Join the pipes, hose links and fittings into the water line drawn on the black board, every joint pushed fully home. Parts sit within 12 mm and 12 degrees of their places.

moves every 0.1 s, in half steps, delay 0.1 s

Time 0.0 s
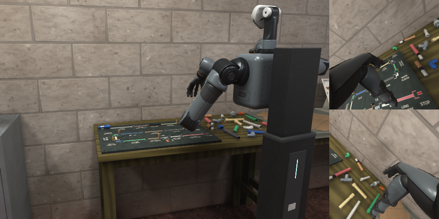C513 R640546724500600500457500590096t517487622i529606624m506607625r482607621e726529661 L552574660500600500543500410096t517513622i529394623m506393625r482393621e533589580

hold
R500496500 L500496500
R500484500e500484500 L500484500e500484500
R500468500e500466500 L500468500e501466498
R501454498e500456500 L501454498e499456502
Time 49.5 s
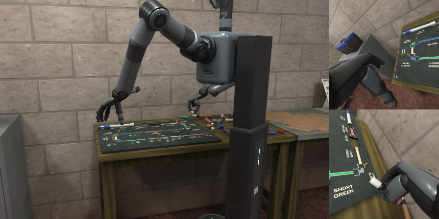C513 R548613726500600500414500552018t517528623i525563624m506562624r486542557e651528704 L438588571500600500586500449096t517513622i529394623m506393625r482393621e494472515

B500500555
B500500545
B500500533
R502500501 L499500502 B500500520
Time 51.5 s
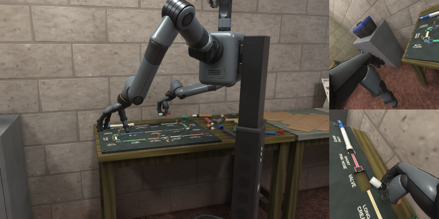C513 R495612710500600499428501569018t517528623i525563624m506562624r486542557e603554707 L447589541500600500595500468096t517513622i529394623m506393625r482393621e513472498

R424500482502534501500
R423500483500534500500
R424500482500534500500
R428506483502534501500
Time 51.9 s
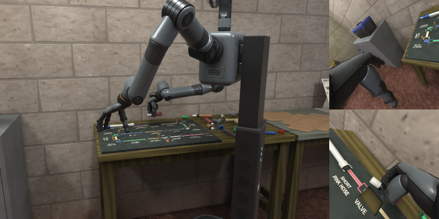C513 R478613706500600499448501586018t517528623i525563624m506562624r486542557e581561698 L447589541500600500595500468096t517513622i529394623m506393625r482393621e513472498

R436514484502530501500
R455524488500520500500
R475528493500512500500
R490522499e483494494
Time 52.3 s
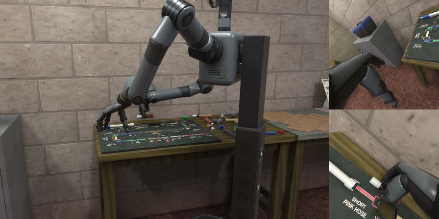C513 R464616702500600500468500595018t517528623i525563624m506562624r486542557e563561688 L447589541500600500595500468096t517513622i529394623m506393625r482393621e513472498

R498512499
R499504502
hold
hold
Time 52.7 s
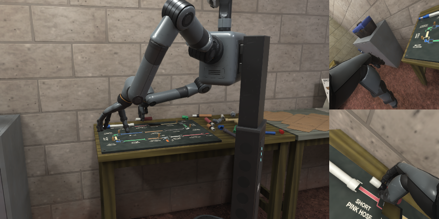C513 R463619702500600500470500595018t517528623i525563624m506562624r486542557e560560687 L447589541500600500595500468096t517513622i529394623m506393625r482393621e513472498

hold
R502500501
hold
hold
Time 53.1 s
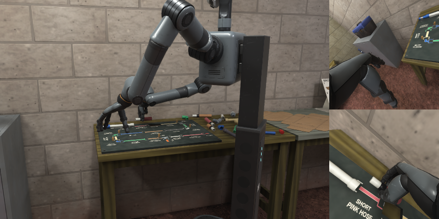C513 R463619702500600500470500595018t517528623i525563624m506562624r486542557e560560687 L447589541500600500595500468096t517513622i529394623m506393625r482393621e513472498

hold
R497514471500504500500
R496528450500506500500t503530488m500485494
R498528457
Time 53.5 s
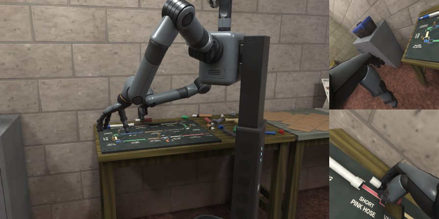C513 R462621698500600500472500596018t517528623i525563624m506562624r486542557e560560686 L447589542500600500595500468096t517513622i529394623m506393625r482393621e513472498

R499522478502502501500
R500514494
R500510500
hold
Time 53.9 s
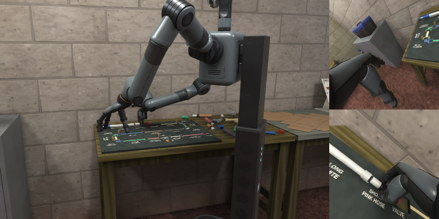C513 R462626694500600501473499596018t517528623i525562624m506562625r486542557e558561681 L447589541500600500595500468096t517513622i529394623m506393625r482393621e513472498

hold
hold
hold
R500502500
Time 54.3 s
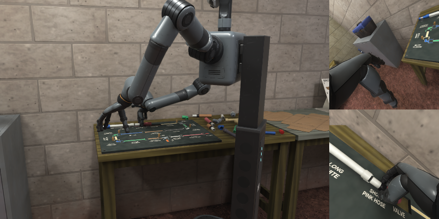C513 R462626693500600501473499596018t517528623i525562624m506562625r486542557e558561681 L447589541500600500595500468096t517513622i529394623m506393625r482393621e513472498

R500504500
hold
hold
R497500501
R493500502
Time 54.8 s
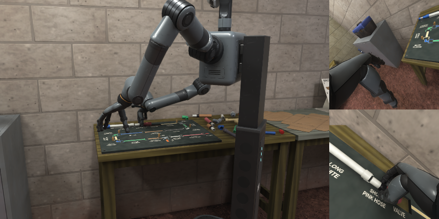C513 R462626693500600501473499596017t517528623i525562624m506562625r486542557e558561681 L447589541500600500595500468096t517513622i529394623m506393625r482393621e513472498

R489500500
R488498498
R486500497
R484500497
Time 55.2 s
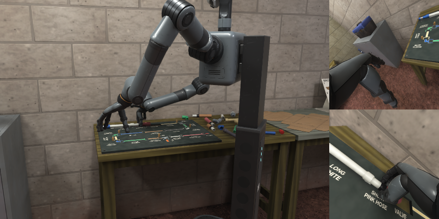C513 R460626693500600500473500596018t517528623i525562624m506562625r486542557e556560680 L447589541500600500595500468096t517513622i529394623m506393625r482393621e513472498

R489500496
hold
hold
hold
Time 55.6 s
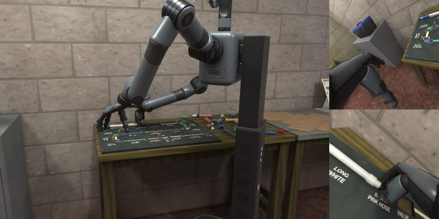C513 R458626693500600501473500596018t517528623i525562624m506562625r486542557e553559679 L447589541500600500595500468096t517513622i529394623m506393625r482393621e513472498

R494500498
R489500496
R487500495
R489500496
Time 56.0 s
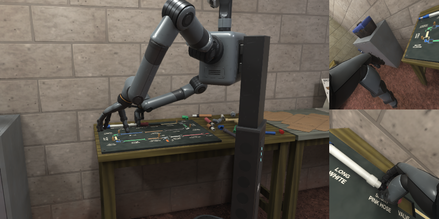C513 R457626692500600501473499596018t517528623i525562624m506562625r486542557e552559678 L447589541500600500595500468096t517513622i529394623m506393625r482393621e513472498

R492500497
hold
hold
hold
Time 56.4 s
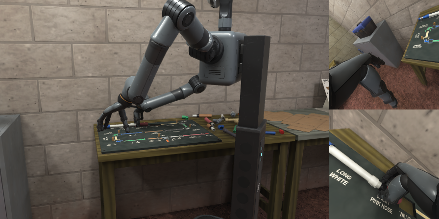C513 R456626692500600501473499596017t516528623i525562624m506562625r486542557e551558677 L447588541500600500595500468096t517513622i529394623m506393625r482393621e513472498

R496500499t502516496i499492498m500492497
R500500500t501500500i500499500m500499500
Rt500499500i500501500m500501500
R500496500t500499500i500501500m500502500
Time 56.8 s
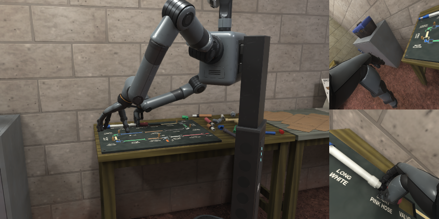C513 R456626692500600501473499596020t516526623i525563625m506563625r486542557e551558677 L447589541500600500595500468096t517513622i529394623m506393625r482393621e513472498

R506474502500498500500t500499500i500502500m500502500
R516452508500496500500t500498500i500502500m500502500
R544448520498492499500t500493500i501509500m500509500r500499504e557514550
R573454534500488500500t500488500i501514500m500514500r500499505e584518562 L501498503
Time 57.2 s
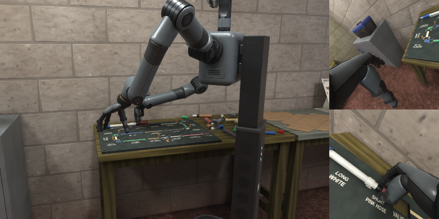C513 R458619693500600500471500596025t516524623i525566625m506566625r486542557e554559680 L447589541500600500595500468096t517513622i529394623m506393625r482393621e513472498

R591472543500484500500t500485500i502517500m500518500r500499505e602516559
R597488543498482499500t500485500i501516500m500516500r500499505e610510554
R599498544498482499500i501510500r500499505e612502548
R597500543500482500500t501495500e610492543
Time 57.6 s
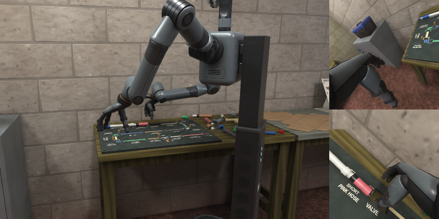C513 R478614702499600500459500591063t516507624i527586625m506586625r487541564e575563693 L447589542500600500595500468096t517513622i529394623m506393625r482393621e513472498

R596500540501482498500e607480538 L501500496
R596502540501482498500e607470534
R595502542500484500500e606462531
R597500545500484500500
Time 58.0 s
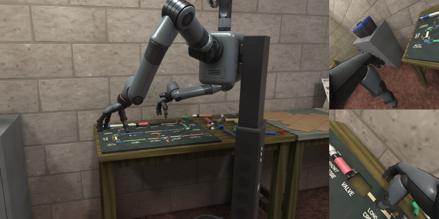C513 R499614712500600500447500585068t517504623i527589625m506589625r487540567e600559702 L447589541500600500595500468096t517513622i529394623m506393625r482393621e513472498

R597500543500482500500
R597500543498482499500
R597502543498482499500 L500500500
R597500543501482498500e578412513
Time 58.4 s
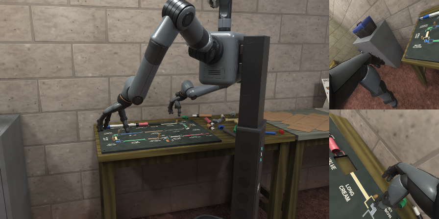C513 R521614722499600500436500577068t517504624i527589625m506589625r487540567e623546707 L447589541500600500595500468096t517513622i529394623m506393625r482393621e514472498

R595500542501484498500e569406509
R595500542500484500500e561406502
R597502543500482500500
R595502542500482500500 L500500500
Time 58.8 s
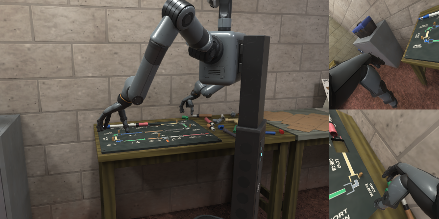C513 R542614731500600500426500567068t517504624i527589625m506589625r487540567e639526709 L447589541500600500595500468096t517513622i529394623m506393625r482393621e513472498

R595500542500482500500
R597500543498482499500
R598502541498484499500
R598502541500484500500
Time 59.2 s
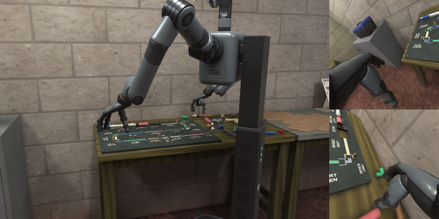C513 R563614741500600500417500556068t517504624i527589625m506589625r487540567e648510706 L447589541500600500595500468096t517513622i529394623m506393625r482393621e513472498

R597500543500482500500
R597500543500482500500
R597502543500482500500
R597502543500484500500
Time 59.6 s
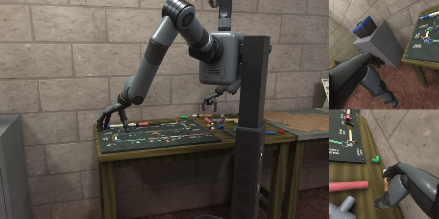C513 R585614750500600500410500545068t517504624i527589625m506589625r487540567e654504700 L447589541500600500595500468096t517513622i529394623m506393625r482393621e513472498

R595500542500484500500
R595500542500482500500
R595500542500482500500
R595500544500482500500
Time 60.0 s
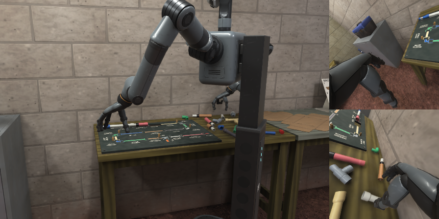C513 R606614760499600500405499532068t517504624i527589625m506589625r487540567e655504698 L447589541500600500595500468096t517513622i529394623m506393625r482393621e513472498

R594502542499484497500
R584500538499484497500
R566500530500488500500
R546502520500492500500
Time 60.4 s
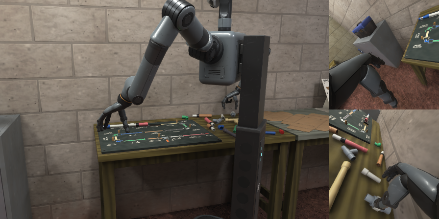C513 R626614769500600500402500520068t517504624i527589625m506589625r487540567e653509701 L447589541500600500595500468096t517513622i529394623m506393625r482393621e513472498

R528502512
R513500507501498498500
R504500501
R502500501
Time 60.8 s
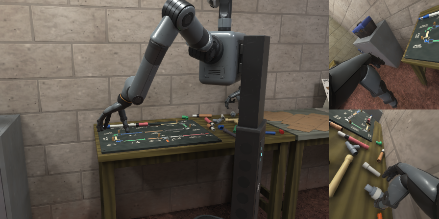C513 R631614771500600500401500517068t517504624i527589625m506589625r487540567e651513702 L447589541500600500595500468096t517513622i529394623m506393625r482393621e513472498

hold
hold
hold
R501516503500502500500t500506500i500496500m500495500
R502532505
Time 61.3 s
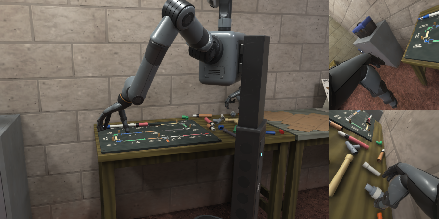C513 R631615771500600500401500517068t517504624i527589625m506588625r487540567e651513702 L447589541500600500595500468096t517513622i529394623m506393625r482393621e513472498

R502542505502502501500t500506500i500496500m500495500
R503542503t500505500i500496500m500495500
R502536501t500504500i500496500m500495500
R500528500t500504500i500495500m500494500
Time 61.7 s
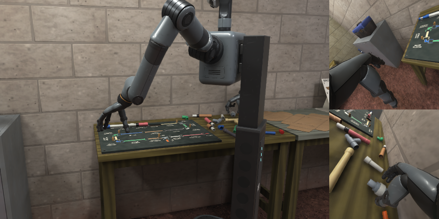C513 R632623772500600501402500518054t517512624i527583625m506581625r487540567e648522702 L447589541500600500595500468096t517513622i529394623m506393625r482393621e513472498

R500516500t500504500i500495500m500494499
R500508500t500504500i500495500m500494499
R500504500t500504500i500495500m500494500
Rt500504500i499495500m500495500
